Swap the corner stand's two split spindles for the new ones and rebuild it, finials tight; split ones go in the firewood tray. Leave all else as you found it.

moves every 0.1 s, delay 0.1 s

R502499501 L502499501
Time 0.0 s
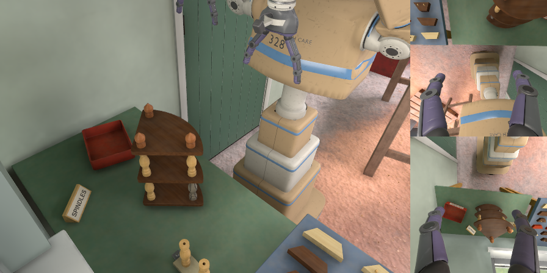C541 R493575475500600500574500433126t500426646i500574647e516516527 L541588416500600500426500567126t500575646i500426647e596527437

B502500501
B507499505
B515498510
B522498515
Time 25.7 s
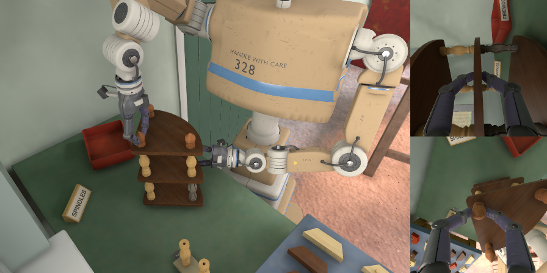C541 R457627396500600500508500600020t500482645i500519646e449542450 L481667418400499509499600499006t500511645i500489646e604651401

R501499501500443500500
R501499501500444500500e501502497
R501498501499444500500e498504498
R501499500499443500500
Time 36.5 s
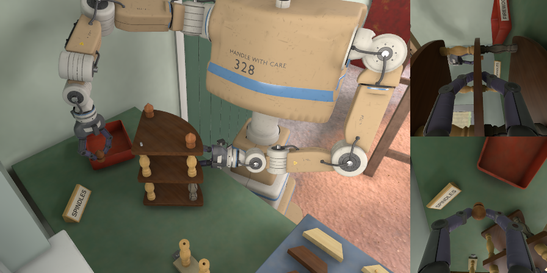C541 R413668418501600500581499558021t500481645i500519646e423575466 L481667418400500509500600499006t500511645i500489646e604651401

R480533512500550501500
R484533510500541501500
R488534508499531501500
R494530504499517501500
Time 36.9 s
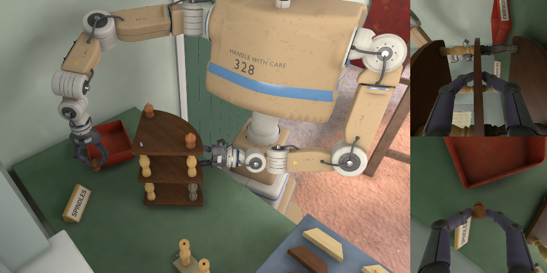C541 R405683422500600500600500501021t500481645i500519646e423586466 L481667418400500509500600499006t500511645i500489646e604651401

R499526502
R502517501500501500500
R502510501
hold
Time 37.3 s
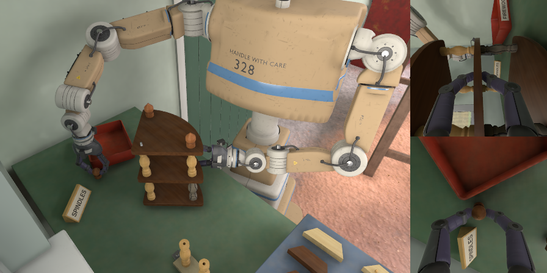C541 R405692423501600500600499494021t500481645i500519646e424592464 L481667418400500509500600499006t500511645i500489646e604651401

R501499500
hold
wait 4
R502498500
hold
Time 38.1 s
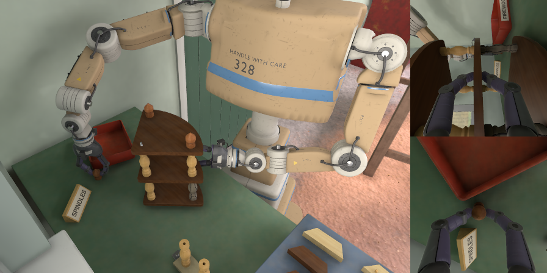C541 R404692422500600500600500495020t500482645i500519646e424592464 L481667418400500509499600499006t500511645i500489646e604651401

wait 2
Rt500512496i500482494
Rt500501500i500499500
Rt500498500i500502500
Rt500496500i500504500
Rt500494500i500506500
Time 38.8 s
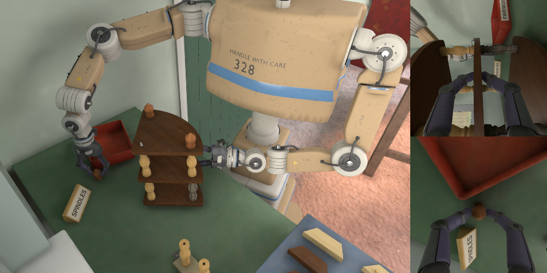C541 R405692422500600500600500495026t500479646i500521646e424592464 L481667418400500509499600499006t500511645i500489646e604651401

Rt500493500i500506500
Rt500496500i500504500
hold
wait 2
R502487501
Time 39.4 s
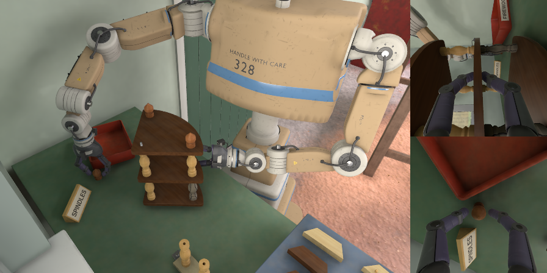C541 R405692422500600500600500495037t500473646i500527647e424592464 L481667418400500509499600499006t500511645i500489646e604651401

R502475501
R506465499500502500500e497479505
R512458497500505500500e497475505
R522453494500509500500e497474505
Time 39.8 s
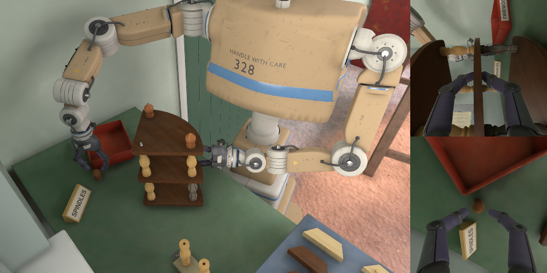C541 R406682422500600500600500492037t500473646i500527647e422584468 L481667418400500509499600499006t500511645i500489646e604650401

R529453492500513500500e500477503
R532451491501515500500e504472496
R534451490501516499500e508465492
R534450490501516499500e511461491
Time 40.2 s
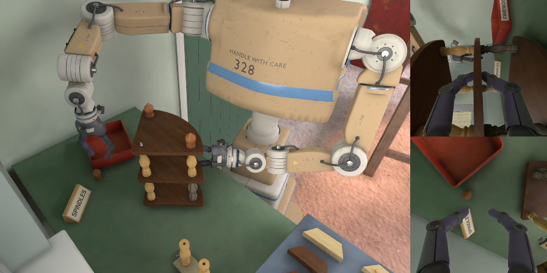C541 R417662418499600499597501474037t500473646i500527647e423571468 L481667418400500509499600499006t500511645i500489646e604651401

R534449490501516499500e514461491
R534449490501516499500e517460490
R535451490501516499500e521460490
R536452490500516499500e523463490
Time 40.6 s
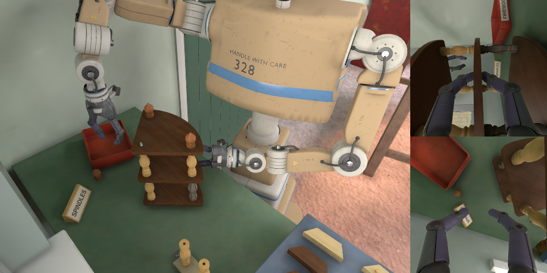C541 R431641414500600499588500452037t500473646i500527647e430554466 L481667418400500509499600499006t500511645i500489646e604650401

R537454490501516500500e526465490
R542458488501517500500e528469487
R547465486500517499500e529473485
R552473484500517499500e529481481
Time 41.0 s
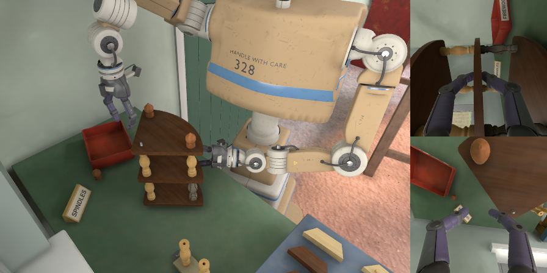C541 R448622409499600500573501432037t500473646i500527647e441540462 L481667418400499509499600499006t500511645i500489646e604651401

R553482484500517499500e529486478
R555491483500516499500e531490477
R556496483500516500500e530495474
R555498484500515499500e529501473
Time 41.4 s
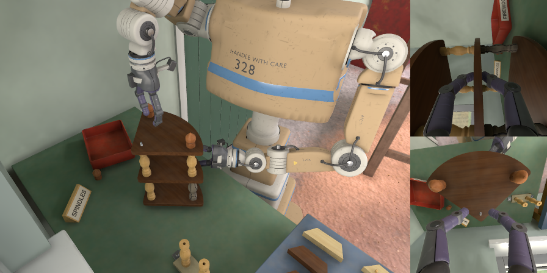C541 R473616401499600500552501415037t500473646i500527647e454535452 L481667418400499509499600499006t500511645i500489646e604651401

R550499485500514499500
R537499489500510499500
R526499493499507499500
R513499498
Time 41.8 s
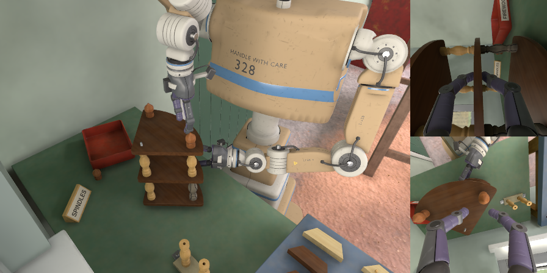C541 R489616396500600501539501408037t500473646i500527647e464536444 L481667418400499509499600500006t500511645i500489646e604651401

hold
R500499501500500500500
hold
hold
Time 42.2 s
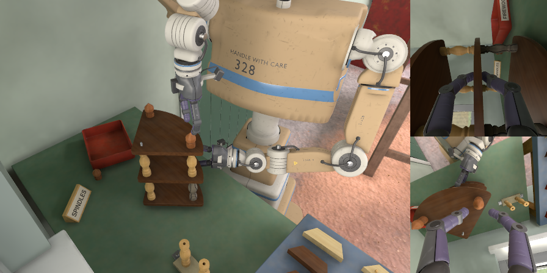C541 R491616396500600500537500407037t500473646i500527647e464536444 L481667418400499509499600499006t500511645i500489646e604651401

hold
hold
hold
R500499502
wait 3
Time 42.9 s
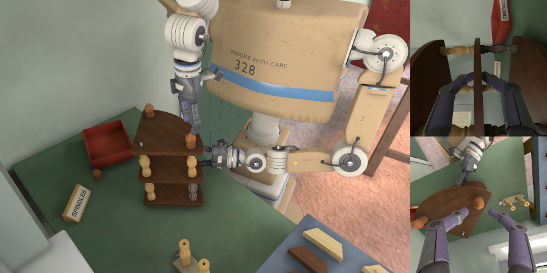C541 R490616396500600500537500407037t500473646i500527647e464536444 L481667418400499509499600499006t500511645i500489646e604651401

R501507501
R501515501
R501519500
R501517501
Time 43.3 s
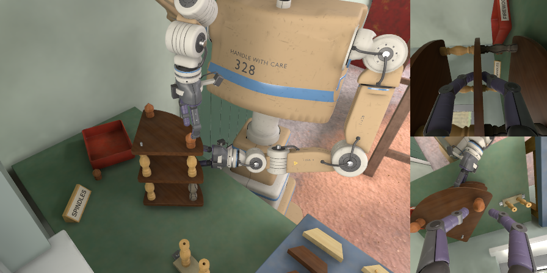C541 R490622396500600500537500407037t500473646i500527647e463539442 L481667418400499509499600500006t500511645i500489646e604651401

R501515501
R501513501
R501507501
hold
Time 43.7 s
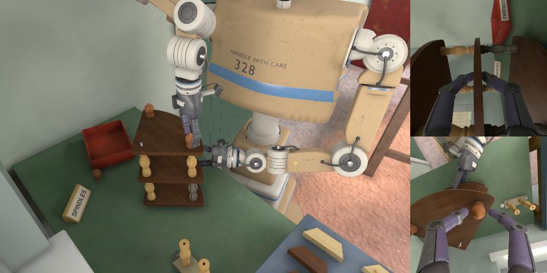C541 R490628396500600500537500407037t500473646i500527647e461542440 L481667418400499509499600500006t500511645i500489646e604651401

hold
Rt500504500i500495500
hold
Rt500504500i500495500
Rt500504500i500495500
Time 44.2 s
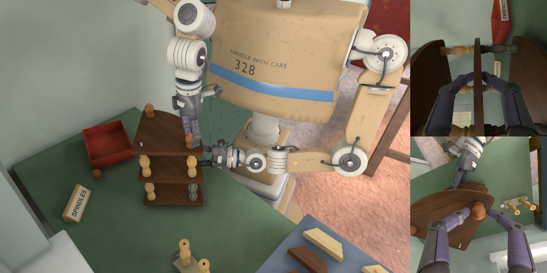C541 R490628396500600500537500407028t500477646i500522647e461542440 L481667418400499509499600500006t500511645i500489646e604651401

Rt500504500i500495500
Rt500504500i500495500
Rt500501500i500499500
Rt500508497i500486495
Rt500517493i500474488
Rt500523489i500466482
R501499501500497500500t500522490i500468483
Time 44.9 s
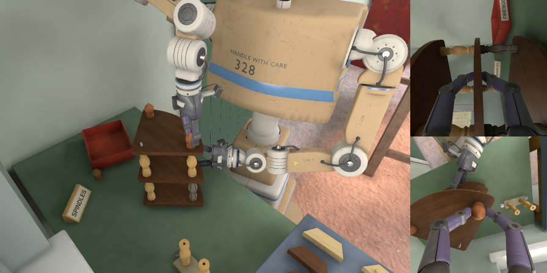C541 R490628396500600500537500407021t500480645i500518646e461542440 L481667418400499509499600500006t500511645i500489646e604651401

R500499501500479500500t500523490i500467483
R500499501500458500500e505492503
R501499501500449500500
R501499501500446500500
